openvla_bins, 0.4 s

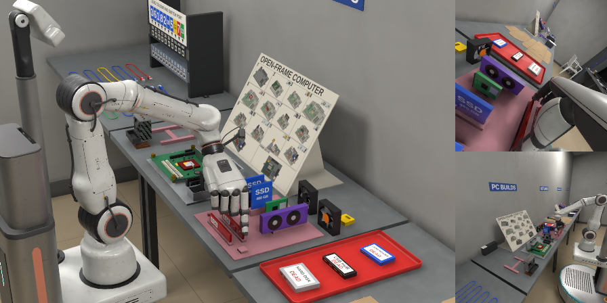R 17 192 2049, 2 91 41, 44 36 -82, 89, tips 21 -10 177, 22 138 179, 9 63 90, -14 59 80, -31 59 73. Base. Camera 1888, 0 -91 -42

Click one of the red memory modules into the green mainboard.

128 128 128 128 128 128 147 126 89 125 126 165 125 128 127 129 128 127 129 128 128 128 128 128 128
